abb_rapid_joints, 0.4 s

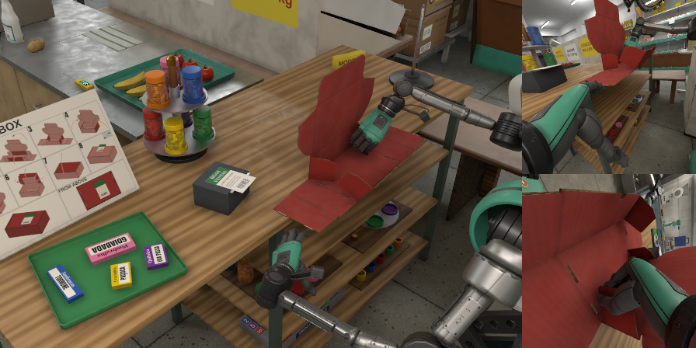R joints 66 33 -43 78 82 -79 -87, 619 -138 907, 46 3 -89, -28 95 -11, 0, tips 20 26 124, 20 42 123, 5 40 121, -12 44 120, -28 49 109. L joints 15 42 10 85 108 -83 -47, 469 307 856, -7 -65 -75, -69 58 -44, 96, tips 15 27 114, 21 -122 115, 4 -122 115, -13 -122 112, -28 -117 92. Torso joints 217. Base. Camera -114 1103 1820, 56 -60 -58, -73 -68 -1
T_ROB_R: MoveAbsJ [66.1,33.0,-42.8,77.6,82.3,-79.2,-87.1], vmax, fine, tool0;
T_ROB_R: g_MoveTo 0.2;
T_ROB_R: Set_thumb [20.3,25.8,124.5];
T_ROB_R: Set_index [20.4,42.3,122.7];
T_ROB_R: Set_middle [4.8,39.8,121.2];
T_ROB_R: Set_ring [-11.7,44.2,120.3];
T_ROB_R: Set_little [-27.9,49.3,109.1];
T_ROB_L: MoveAbsJ [15.1,41.7,10.2,84.5,108.4,-83.1,-46.6], vmax, fine, tool0;
T_ROB_L: g_MoveTo 96.0;
T_ROB_L: Set_thumb [14.9,27.0,114.1];
T_ROB_L: Set_index [21.1,-121.8,114.6];
T_ROB_L: Set_middle [4.2,-122.1,115.3];
T_ROB_L: Set_ring [-12.5,-122.2,111.6];
T_ROB_L: Set_little [-28.4,-116.9,92.5];
Set_torso [217.4];
Set_base [0.0,0.0,0.0];

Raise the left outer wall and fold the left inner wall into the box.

T_ROB_R: MoveAbsJ [65.3,32.6,-43.0,76.4,82.9,-78.8,-88.5], vmax, fine, tool0;
T_ROB_R: g_MoveTo 0.0;
T_ROB_R: Set_thumb [20.2,66.3,106.9];
T_ROB_R: Set_index [18.4,29.3,115.7];
T_ROB_R: Set_middle [5.1,37.5,119.9];
T_ROB_R: Set_ring [-11.3,42.9,120.0];
T_ROB_R: Set_little [-27.9,49.2,109.1];
T_ROB_L: MoveAbsJ [12.1,36.0,7.0,87.6,103.7,-75.9,-47.7], vmax, fine, tool0;
T_ROB_L: Set_thumb [14.9,28.2,114.3];
T_ROB_L: Set_index [21.1,-121.0,115.0];
T_ROB_L: Set_middle [4.2,-121.9,115.8];
T_ROB_L: Set_ring [-12.5,-122.4,111.5];
T_ROB_L: Set_little [-29.0,-118.7,90.6];
Set_base [0.1,-0.2,0.0];
